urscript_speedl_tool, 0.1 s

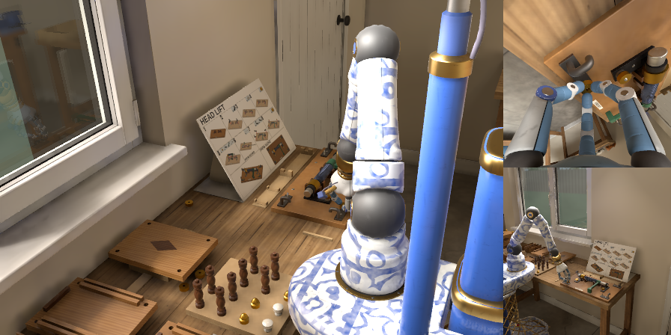R 234 841 1315, 2 92 40, -5 -40 92, 13, tips 0 -14 146, 11 9 147, -13 7 147. Base. Camera 893, -2 47 88, 100 5 0

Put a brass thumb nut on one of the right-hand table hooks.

speedl(in_tool([0.001, -0.010, 0.024, 0.00, 0.00, 0.00]), a=5)
rq_move(255)
set_thumb([0.000, 0.000, 0.000])
set_index([0.000, 0.000, 0.000])
set_middle([0.000, 0.000, 0.000])
set_base([0.000, 0.000, 0.00])
